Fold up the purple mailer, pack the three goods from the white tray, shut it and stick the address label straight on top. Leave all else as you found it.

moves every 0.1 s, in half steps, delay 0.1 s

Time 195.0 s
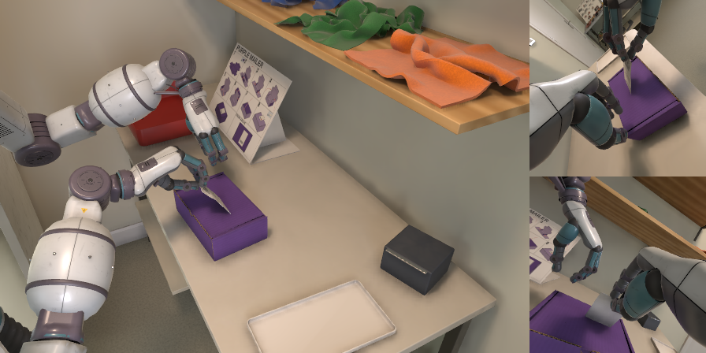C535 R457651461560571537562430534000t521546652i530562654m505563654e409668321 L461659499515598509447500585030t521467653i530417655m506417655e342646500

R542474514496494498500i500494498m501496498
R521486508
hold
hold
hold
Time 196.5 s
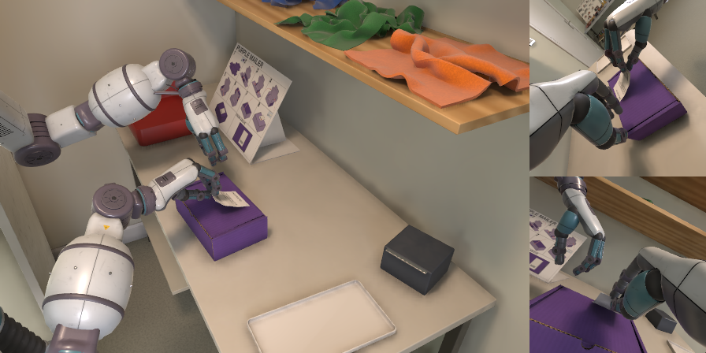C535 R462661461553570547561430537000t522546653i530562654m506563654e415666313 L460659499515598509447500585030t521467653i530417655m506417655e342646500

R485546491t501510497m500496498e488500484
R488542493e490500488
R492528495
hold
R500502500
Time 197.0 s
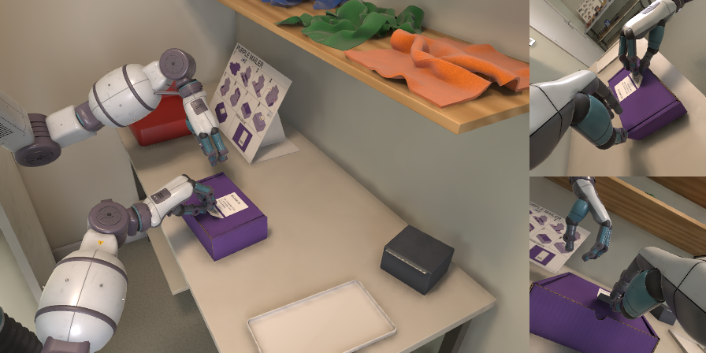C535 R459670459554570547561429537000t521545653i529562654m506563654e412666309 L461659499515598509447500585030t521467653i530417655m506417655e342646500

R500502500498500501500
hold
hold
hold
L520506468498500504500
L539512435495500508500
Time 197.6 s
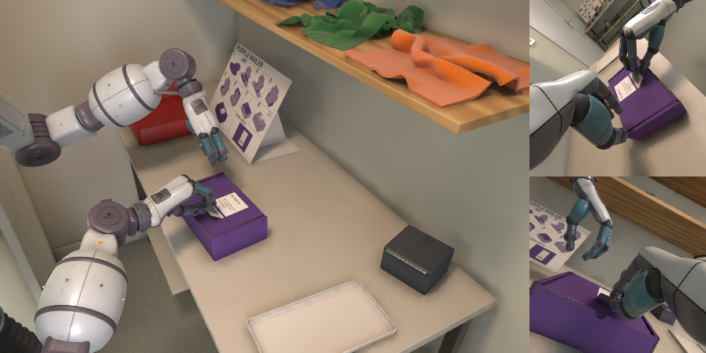C535 R459670459553571546561430537000t521545653i529562654m506563654e412666309 L461659499515598509447500585030t521467653i530417655m506417655e342646500

L552516414495500508500
R502500499 L552514417495500508500e559518467
L549514417495500508500e560518464
L547516420494502509500e558516465
L536536434494502509500e541516467
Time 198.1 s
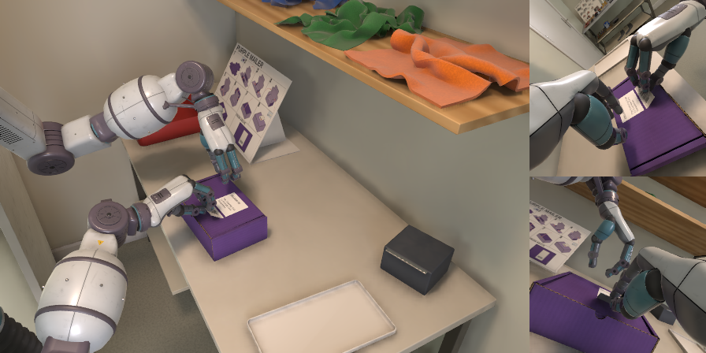C535 R459670459553571546561430537000t521545653i529562654m506562654e412666309 L471662480508600506447499585030t521467653i530417655m506417655e355650493

L525554453494500506500
L510552475496500505500
L502534492498500501500
L499520498
L499522498
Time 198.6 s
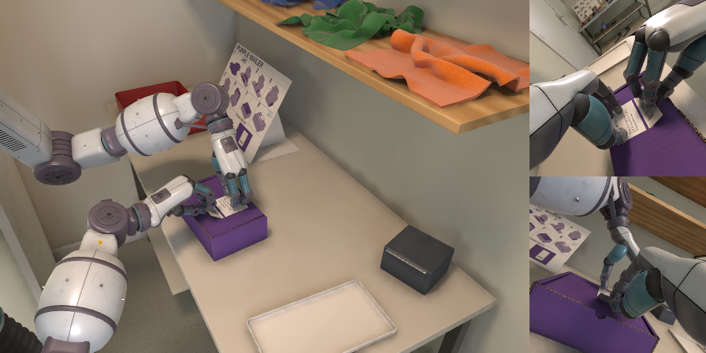C535 R459670459553571546561430537000t521545653i529562654m506562654e412666309 L476672469502600502447499585030t521467653i530417655m506417655e360653487

hold
L498518501
hold
hold
Rt501505498i500497499m500498499
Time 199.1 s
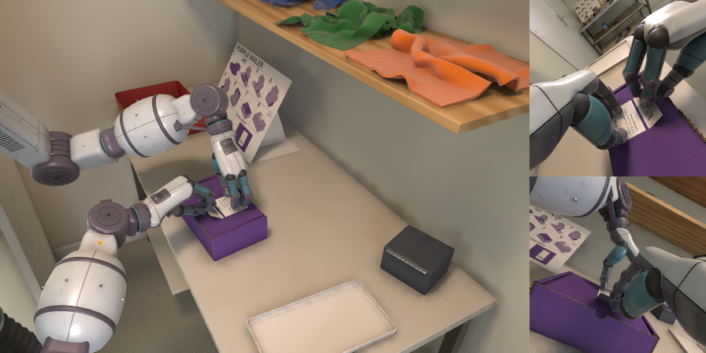C535 R458670459553571546561430537000t521545653i529562654m506563654e412666309 L476673469503600502447500585030t521468653i530418654m506417655e360653487

Rt500501500i500499500m500499500
Rt500499500i500501500m500501500 Li501498501
hold
Ri500502500m500502500
Rt500499500i500502500m500502500
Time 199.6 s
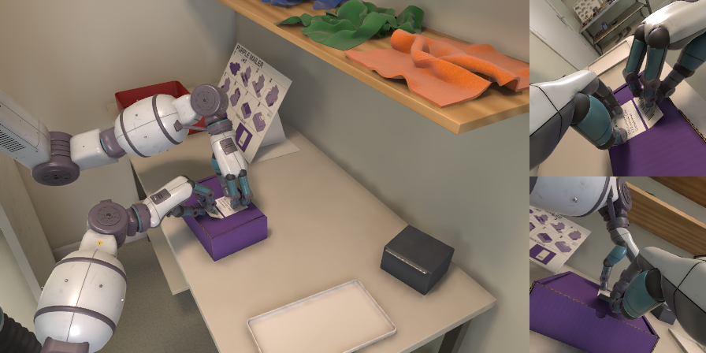C535 R458670459553571546561430537000t521544653i529562654m506563654e412666309 L476673469503600502447500585030t521468653i530418654m506417655e360653487

Rt500495500i500505500m500505500
Rt500490499i500513500m500512500 Lt500499501
Rt500486500i500516501m500514501 Li500497501
Rt500484500i500515501m500514501
R497500499500500500500t500482500i500511501m500510501
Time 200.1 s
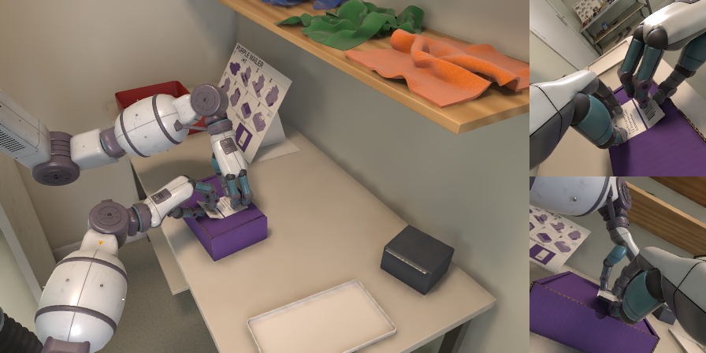C535 R459670459553571546561430537017t522537652i529575654m506575654e412666309 L476673469503600502447500585029t522467654i530417655m506417655e360653487

Rt499481500i500506500m500506500
Rt499481500
Rt499481501
R497504499t499482502 Lt500500499
R500502500
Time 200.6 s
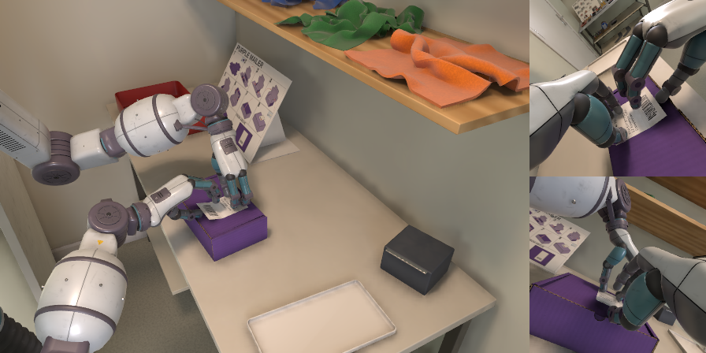C535 R459669459554570547561429537036t522529651i530585655m506585654e412666309 L476673469503600502447500585029t521467654i530417655m506417655e360653487

R500500500t498484502 Li501497501
R497500499t498485502
hold
Rt498488502
R500506500t498490502
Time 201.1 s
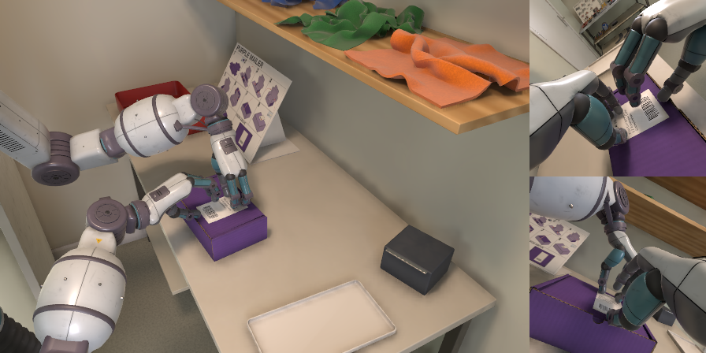C535 R458668459554570547561429537041t522523653i530586655m506585654e412666309 L476673469503600501447501585030t521467653i530418655m506417655e360653487

Li501496501
Rt498491501
hold
R500506500t498492500 Li500496501
R499496498
R490486495t499493500 Lt500499501
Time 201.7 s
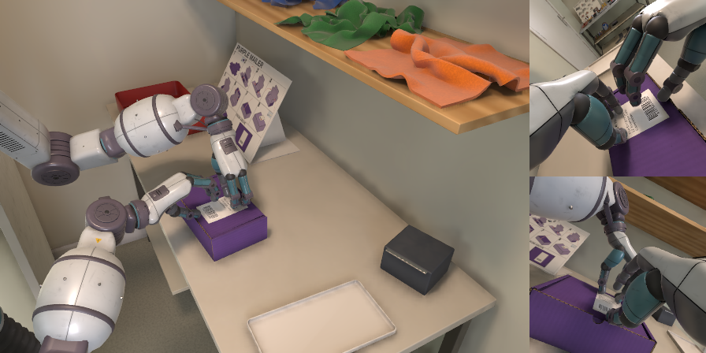C535 R458667459553571547561430537041t521523654i530586655m506585654e412666309 L476673469503600501447501585030t521467653i530417654m506417655e360653487

R459478481t499495500e480500484 L501508502
R425476465t500500499e459500469 L501498502
R407478455t501508500e445498459 L505492504i500496501
R410478455t501510500e445496462 L508488505t499501500
R441486471t501509500 L510496505i500502500
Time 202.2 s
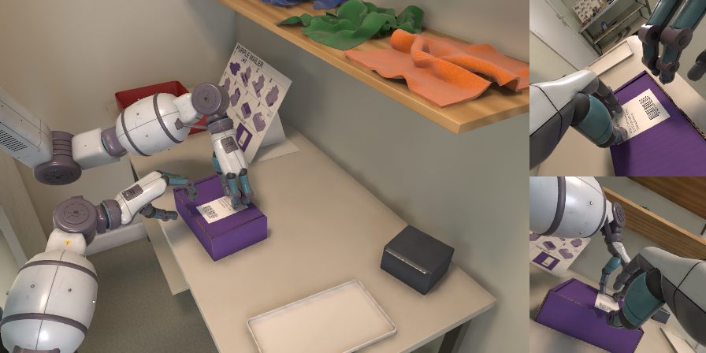C535 R444662452553571547561430537042t521522654i530586655m506585654e405666304 L477671470503600502447500585031t522466654i530414656m506417655e360653487

Rt500506499 L508510505i500503499
R498502501 L508518505i500503499
L504518502
L500514500
R499504498 L494510499
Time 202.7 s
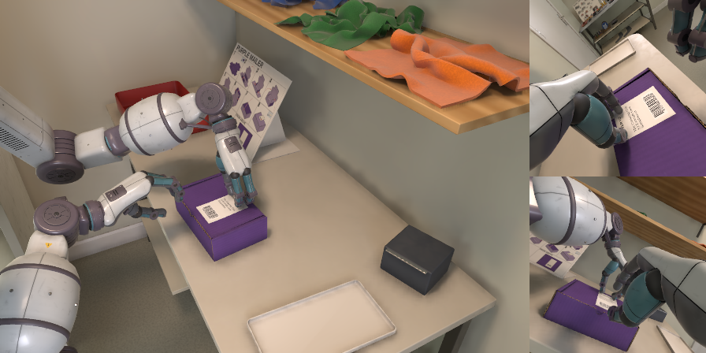C535 R438660449554571546561430537034t521530653i530586655m506585654e400666301 L479672471503600502447500585030t521467654i530417655m506417655e362652488

L482510490t500500499
L468510480
L458510475t502500499
L458510475t502500500e460514485
L458510475
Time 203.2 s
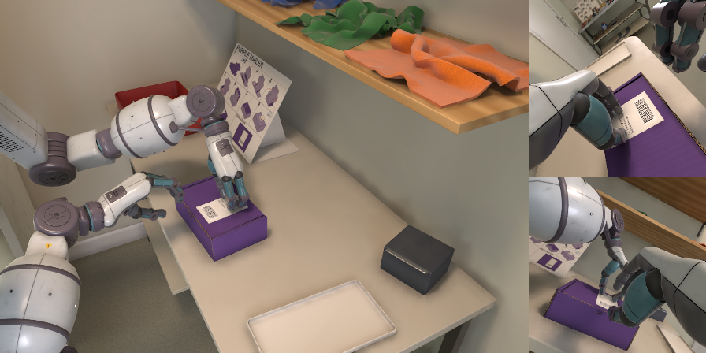C535 R438661449553571546561430537034t521530653i530586655m506585654e400666300 L473673467503600502447500585029t521467653i530418654m506417654e357653487

L458510475t500500501
L456508476i500498501
L459506476
L472496482
L487484491i501498501
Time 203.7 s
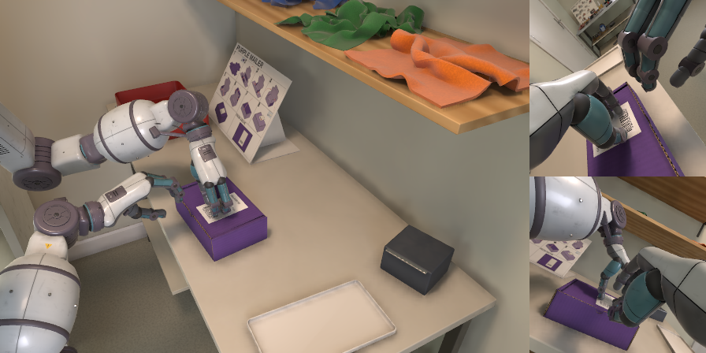C535 R438661449553571546561430537034t521530653i529586655m506585654e400666300 L463673461504600502447500585029t521467654i529418655m506417654e348655485

L497484499
hold
Li500501499
hold
L500500500
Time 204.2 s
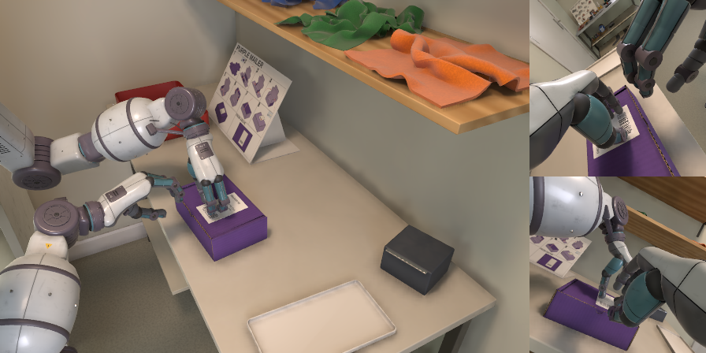C535 R438661449553571546561430537034t521530653i530586655m506585654e400666300 L463670461503600502447500585030t521467654i530417655m506417654e347655485

L499506498
L499518498
L496524498
L497518499
L499512498
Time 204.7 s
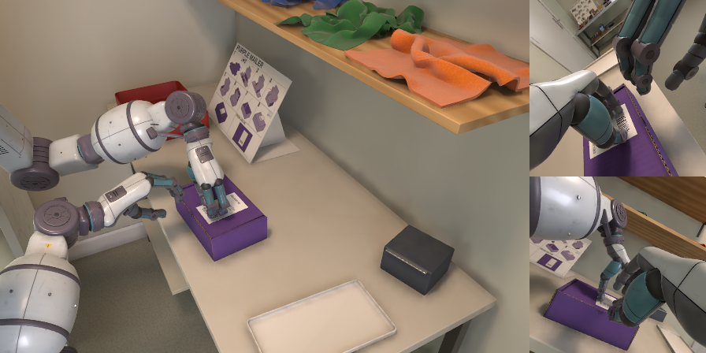C535 R438661449553571546561430537034t521530653i530586655m506585654e400666300 L462673460503600502447500585030t521467654i530417654m506417654e346656485

L500516500e496506490
L500518500
hold
Lt501500500i499499501
hold
hold
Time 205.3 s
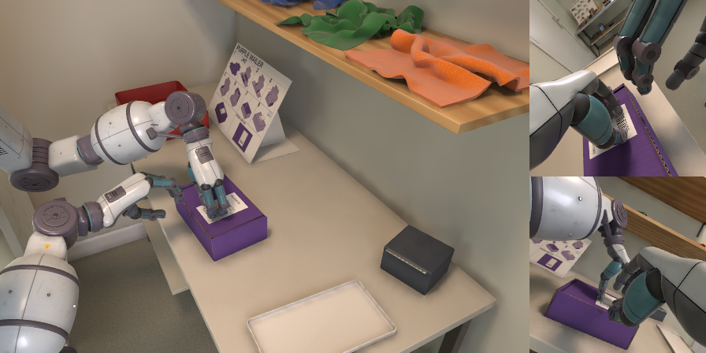C535 R438661449553571546561430537034t521530653i530586655m506585654e400666300 L462673460503600502447500585030t521467653i530418654m506417654e347656484

Le495510482
Li500498501e504522457
Le509530440
Lt502499500e512532430
Li500497501e514528429
